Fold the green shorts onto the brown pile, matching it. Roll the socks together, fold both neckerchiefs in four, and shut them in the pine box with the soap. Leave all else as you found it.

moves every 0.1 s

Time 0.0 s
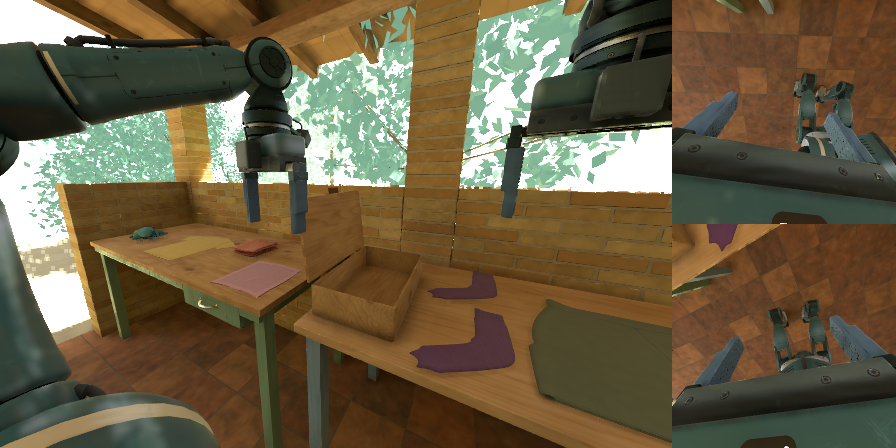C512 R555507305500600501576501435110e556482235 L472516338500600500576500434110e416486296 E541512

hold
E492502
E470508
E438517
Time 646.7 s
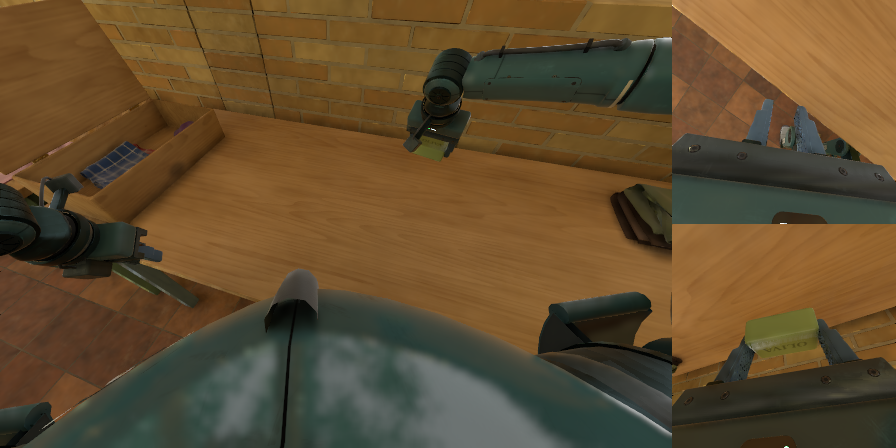C552 R554580380526587543415500552075e598518310 L408591306495594534599500515028e361534231 E492552

B505509505
B507514508
B510518512
B512521515
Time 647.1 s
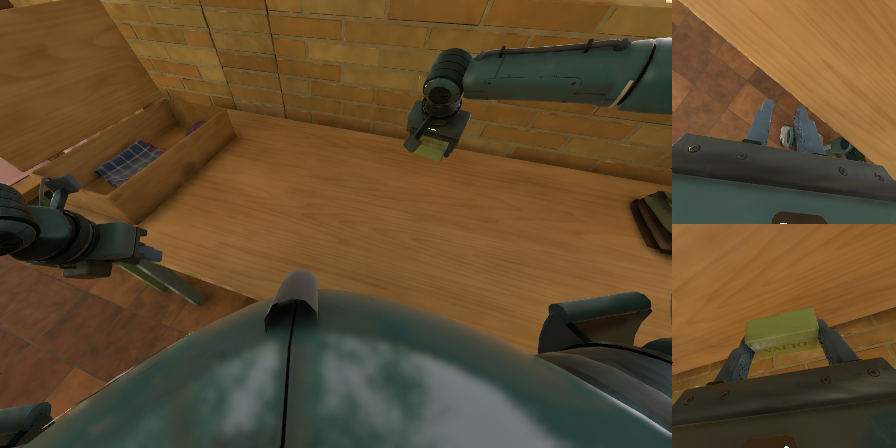C552 R555580380526587543415500552075e599518309 L408591306495594534599500515028e363534231 E492552

B514525516
B515529518
B516532520
B518534522
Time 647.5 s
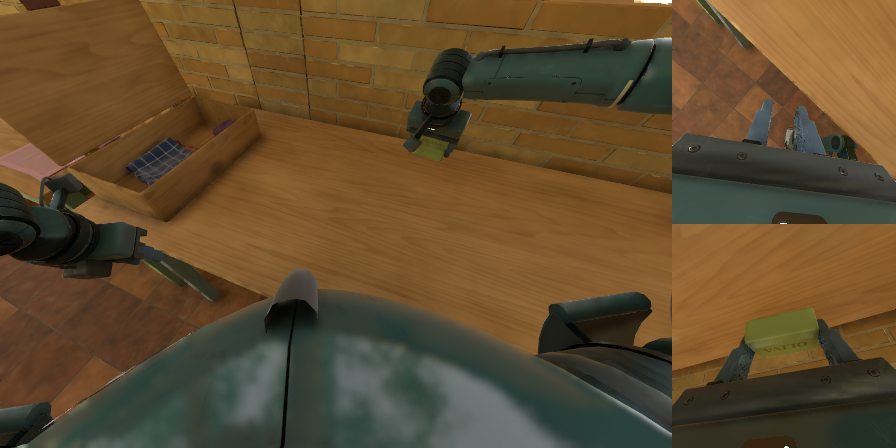C552 R555580380526587543415500552075e600518308 L408591306495594534599500515028e363534231 E492552

B519536524
B520538525
B520538525
B520538525
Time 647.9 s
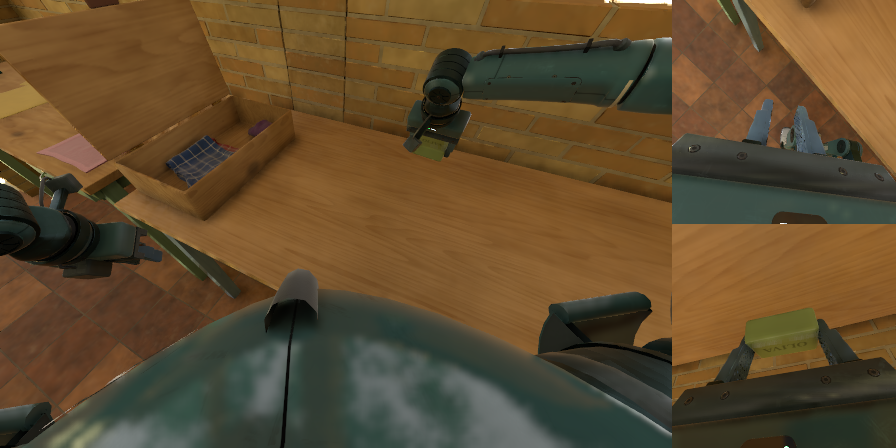C552 R555580380526587542415500552075e601518308 L408591306495594534599500515028e364534231 E492552

B520538525
B520538524
B519536523
B518534522
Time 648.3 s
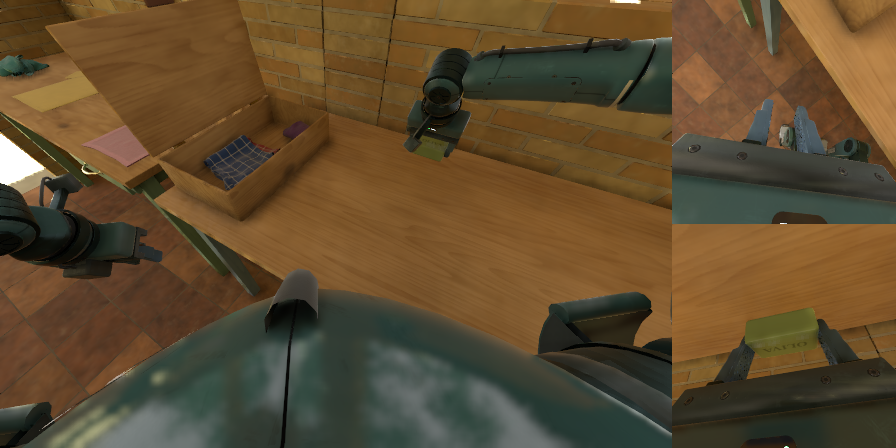C552 R555580380526587542415500552075e600518308 L408591306495594534599500515028e364534231 E492552

B516532521
B515529519
B514525516
B512521514
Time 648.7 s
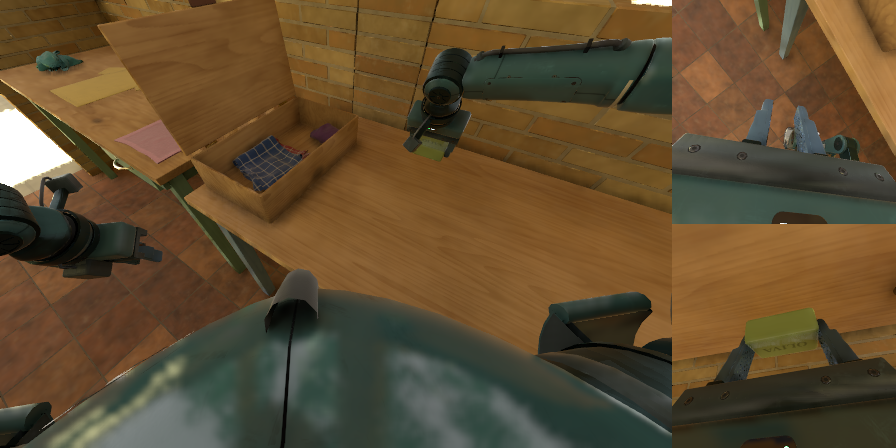C552 R555580380526587542415500553075e599518309 L408591306495594534599500515028e363534231 E492552

B509517511
B507513509
B505509506
hold
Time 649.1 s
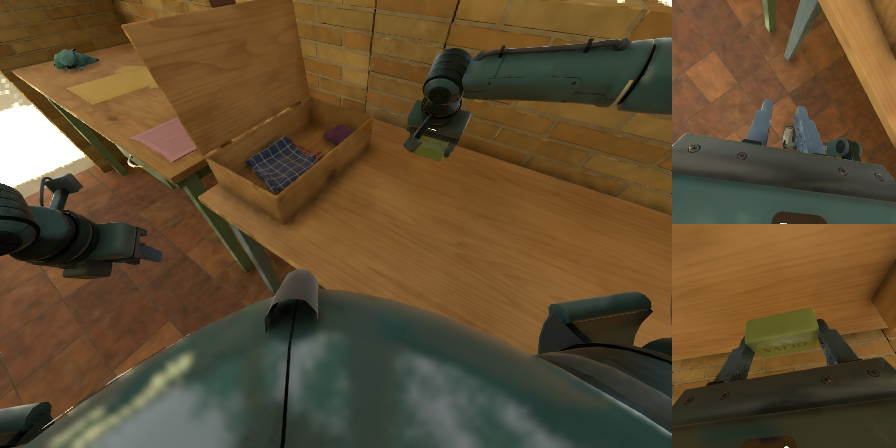C552 R555580380526587542415500552075e598518310 L408591306495594534599500515028e362534231 E492552

B502503500
B506505500
B513511501
B519517502
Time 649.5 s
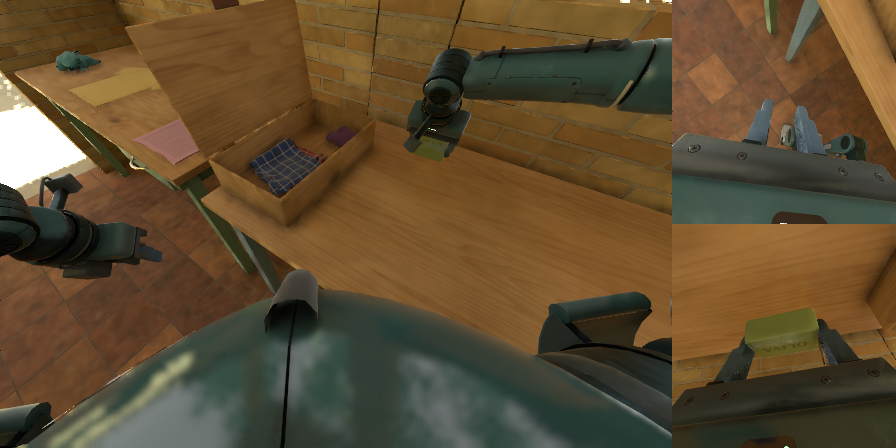C552 R554580380526587543415500552075e599518309 L408591306495594534599500515028e362534230 E492552

B524522502
B529526502
B533529503
B537532503
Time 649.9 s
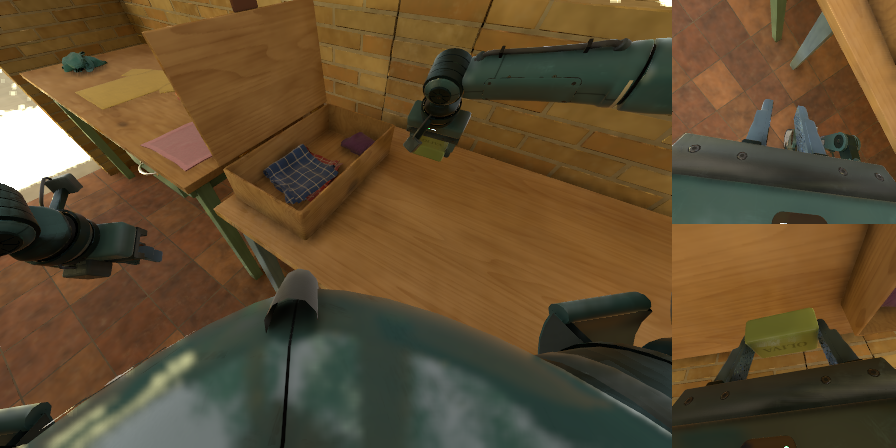C552 R555580380526587543415500552075e600518308 L408591306495594534599500515028e363534229 E492552

B539534503
B541536503
B542537503
B542537503
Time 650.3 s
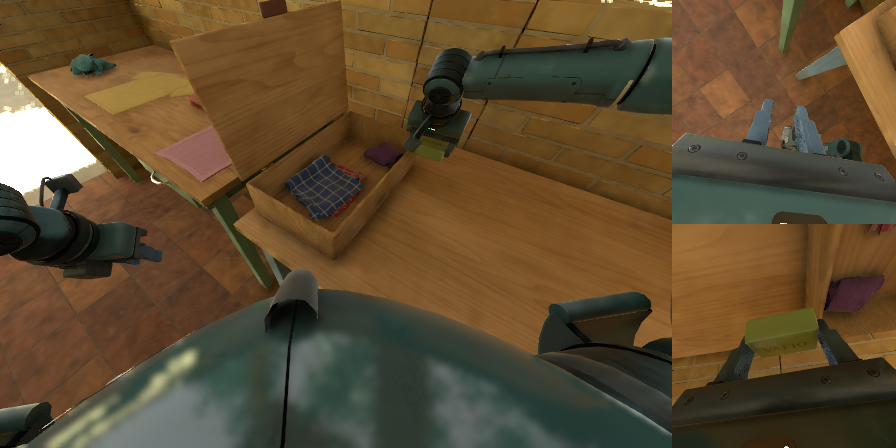C552 R555580380526587543415500552075e600518308 L408591306495594534599500515028e364534229 E492552

B541537503
B539535503
B536533503
B533529503
